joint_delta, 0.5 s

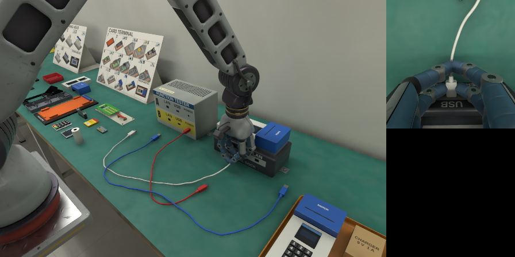R joints 24 41 107 0 32 -114, 771 -222 51, 0 0 -100, -1 100 0, 0, tips 18 -3 146, 18 7 147, -18 14 146, -18 -13 146. Torso joints 427. Base. Camera 300 -528 525, 59 59 -55, 68 -73 -6

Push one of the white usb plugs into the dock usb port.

R500499501501498499527t500482500i500514499m500509501r500491501
